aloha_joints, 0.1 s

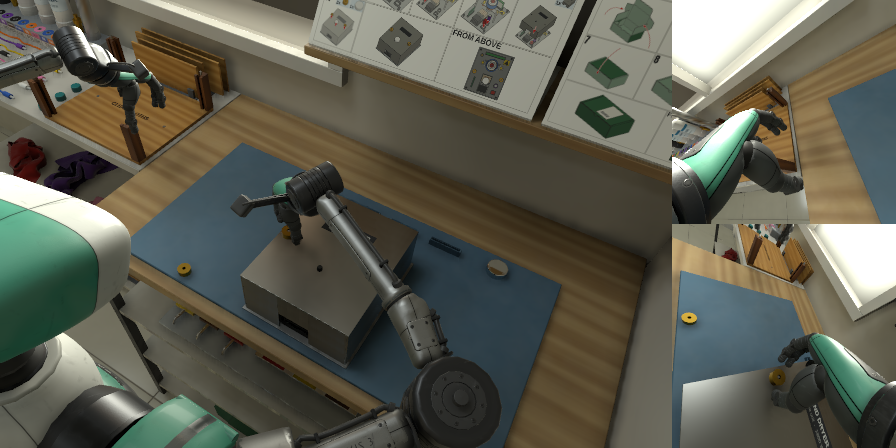R joints 103 44 -81 109 84 -64 16, 516 -32 133, 1 0 -100, 64 77 0, 44, tips 11 18 124, 24 76 125, 6 76 125, -10 40 66, -21 39 59. L joints 141 70 -120 99 79 -68 46, 582 376 171, 0 -1 -100, -97 -26 0, 79, tips 15 0 124, 24 -94 125, 7 -94 126, -10 -40 66, -22 -39 60. Torso joints 185. Base. Camera 40 -391 811, 58 32 -75, 52 -85 4
[2.465, 1.213, -2.098, 1.727, 1.379, -1.185, 0.797, 0.82, 0.015, 0.000, 0.124, 0.024, -0.094, 0.125, 0.007, -0.094, 0.126, -0.010, -0.040, 0.066, -0.022, -0.039, 0.060, 1.802, 0.766, -1.407, 1.895, 1.474, -1.114, 0.284, 0.45, 0.011, 0.018, 0.124, 0.024, 0.076, 0.125, 0.006, 0.076, 0.125, -0.010, 0.040, 0.066, -0.021, 0.039, 0.059, 0.185, 0.000, 0.000, 0.000]

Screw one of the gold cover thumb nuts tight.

[2.464, 1.212, -2.098, 1.726, 1.378, -1.185, 0.798, 0.82, 0.014, 0.000, 0.124, 0.024, -0.094, 0.125, 0.007, -0.094, 0.126, -0.010, -0.040, 0.065, -0.022, -0.039, 0.060, 1.802, 0.771, -1.405, 1.903, 1.477, -1.118, 0.287, 0.46, 0.014, 0.017, 0.124, 0.024, 0.077, 0.125, 0.006, 0.076, 0.126, -0.010, 0.040, 0.066, -0.021, 0.040, 0.059, 0.185, 0.000, 0.000, 0.000]
